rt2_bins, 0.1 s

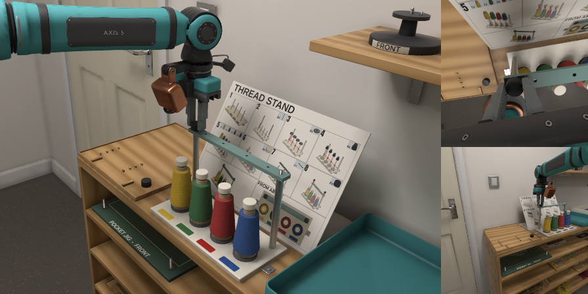R 584 -308 217, 0 0 -100, -23 -97 0, 26. Camera -221 -841 648, 77 44 -46, 52 -86 4

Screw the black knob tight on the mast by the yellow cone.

0 128 128 128 128 128 128 218
